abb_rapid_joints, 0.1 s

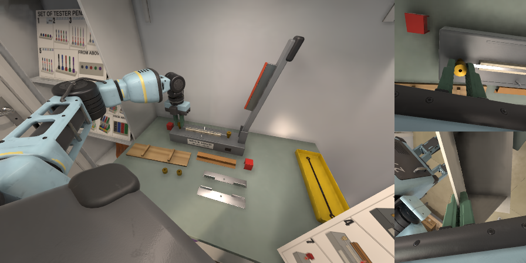R joints 154 65 -111 107 -40 107 -8, 352 -312 281, -41 28 -87, 72 -49 -50, 3. L joints 121 59 -100 77 94 -85 -148, 560 453 91, 1 -1 -100, 24 -97 1, 19. Torso joints 426. Base. Head 37 39. Camera 172 51 485, 62 46 -63, 60 -80 0
T_ROB_R: MoveAbsJ [154.1,65.3,-110.5,106.9,-40.1,106.8,-8.1], vmax, fine, tool0;
T_ROB_R: g_MoveTo 2.7;
T_ROB_L: MoveAbsJ [120.8,58.6,-99.7,76.9,94.5,-85.5,-148.1], vmax, fine, tool0;
T_ROB_L: g_MoveTo 19.4;
Set_torso [425.5];
Set_base [0.0,0.0,0.0];
Set_head [36.7,39.0];

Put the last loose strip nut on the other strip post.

T_ROB_R: MoveAbsJ [154.1,65.1,-110.5,106.6,-39.8,106.9,-8.1], vmax, fine, tool0;
T_ROB_R: g_MoveTo 0.3;
T_ROB_L: MoveAbsJ [120.5,58.8,-99.8,76.9,94.5,-85.1,-148.3], vmax, fine, tool0;
T_ROB_L: g_MoveTo 0.0;
Set_head [36.6,39.0];
